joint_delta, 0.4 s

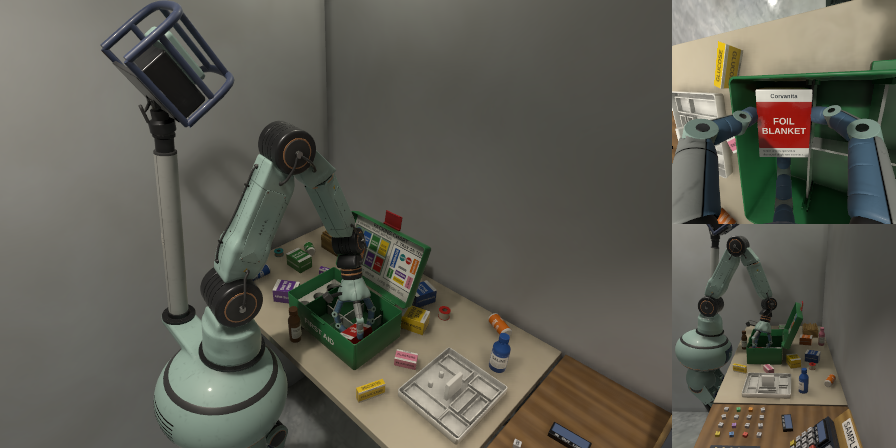R joints 7 15 135 -39 38 -31, 263 -139 79, -21 -38 -90, 48 76 -43, 62, tips 0 -40 147, 35 20 146, -32 18 147. Torso joints 277. Base. Camera -363 -782 962, 56 65 -51, 75 -66 -1

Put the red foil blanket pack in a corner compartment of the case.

R502522501478479525485t500507499i492493498m504497499
